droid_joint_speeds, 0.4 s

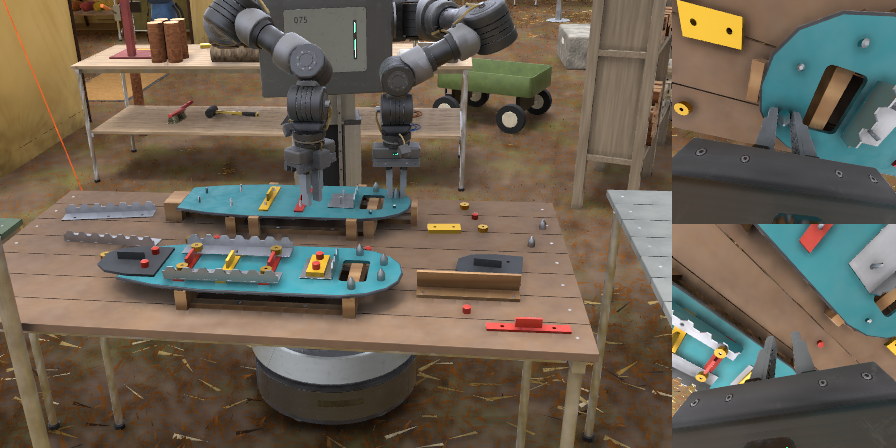R joints 106 -4 -129 66 -58 30 -60, 616 -61 132, 0 0 -100, -69 73 0, 22. L joints 97 19 -116 115 -65 -3 -5, 442 146 64, -1 0 -100, -14 -99 0, 19. Torso joints 730. Base. Camera 2108 -79 734, -91 4 -41, 6 100 -3

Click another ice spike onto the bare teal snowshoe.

[0.00, 0.00, 0.00, 0.00, 0.00, 0.00, 0.00, 0.80, 0.04, 0.01, 0.02, 0.03, -0.02, 0.04, 0.02, 0.73, 0.000, 0.000, 0.000, 0.000]
